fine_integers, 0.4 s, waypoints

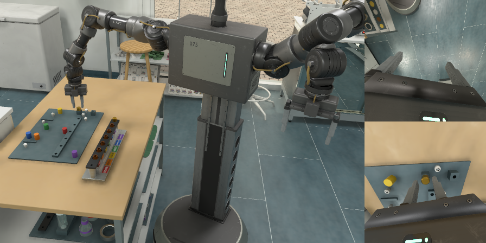R 101 -755 63, 0 0 -100, -55 83 0, 35. L 435 437 481, 0 0 -100, 0 100 0, 110. Base. Camera 1307 474 990, -77 -37 -52, -46 89 4
10071,-75464,6281,9037,-30076,-17,3484,43541,43665,48115,-2,-31414,16,11000,0,0,0

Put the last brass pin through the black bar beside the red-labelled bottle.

10102,-75442,4754,9042,-30078,0,3484,43570,43644,48109,-1,-31413,16,11000,-4,-3,1
